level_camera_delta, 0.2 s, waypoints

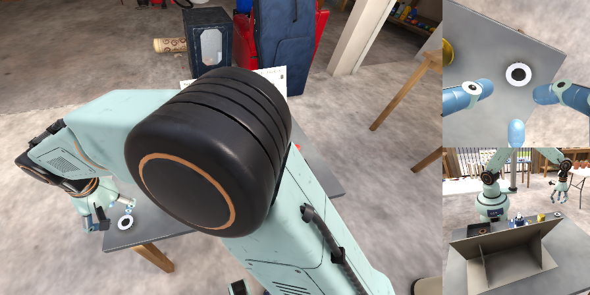R -294 528 207, 0 100 0, -99 0 -12, 42, tips 0 -34 144, 23 13 136, -23 13 136. Base. Camera 650, 0 77 64, 100 0 0

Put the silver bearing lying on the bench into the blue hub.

R495546498500503501494t500502496i502501500m498501500 B500500500
